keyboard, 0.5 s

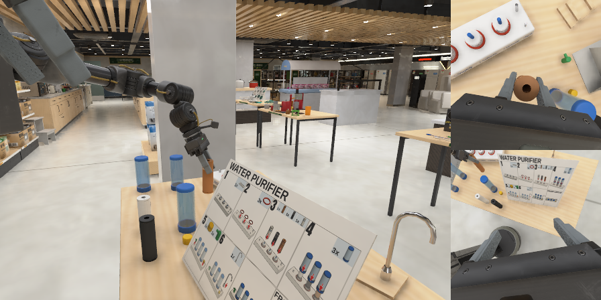R -189 -5 310, 32 86 39, 78 0 -63, 110. L -56 320 946, 43 90 -8, -17 -1 -99, 39. Base. Camera 480, 0 26 97, 100 0 0

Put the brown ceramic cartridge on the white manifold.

L> d119 r24 w52 q12 l1 x16
